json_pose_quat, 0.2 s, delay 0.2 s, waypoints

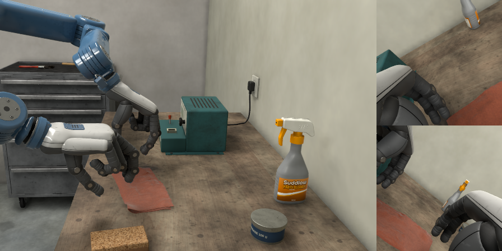R 617 -75 87, 37 18 -91, 86 32 41, 50, tips 21 30 177, 34 102 178, 9 102 178, -14 57 94, -30 55 84. L 651 155 81, -2 -5 -100, -94 -32 4, 54, tips 16 -10 177, 34 -84 178, 10 -85 178, -14 -57 94, -31 -56 85. Camera 762 -856 469, 3 95 -30, 100 -2 4
{"right": {"position": [0.617, -0.075, 0.087], "rotation": [0.103, 0.556, 0.805, 0.180], "gripper": 0.050, "thumb": [0.021, 0.030, 0.177], "index": [0.034, 0.102, 0.178], "middle": [0.009, 0.102, 0.178], "ring": [-0.014, 0.057, 0.094], "little": [-0.030, 0.055, 0.084]}, "left": {"position": [0.651, 0.155, 0.081], "rotation": [0.027, 0.814, -0.580, 0.004], "gripper": 0.054, "thumb": [0.016, -0.010, 0.177], "index": [0.034, -0.084, 0.178], "middle": [0.010, -0.085, 0.178], "ring": [-0.014, -0.057, 0.094], "little": [-0.031, -0.056, 0.085]}}

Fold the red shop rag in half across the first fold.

{"right": {"position": [0.616, -0.075, 0.087], "rotation": [0.104, 0.556, 0.804, 0.182], "thumb": [0.021, 0.031, 0.177], "index": [0.034, 0.102, 0.179], "middle": [0.009, 0.101, 0.178], "little": [-0.029, 0.055, 0.084]}, "left": {"position": [0.633, 0.187, 0.111], "rotation": [0.031, 0.785, -0.619, 0.016], "gripper": 0.050, "thumb": [0.021, -0.031, 0.177], "index": [0.034, -0.102, 0.179], "middle": [0.009, -0.102, 0.178], "little": [-0.030, -0.056, 0.085]}}
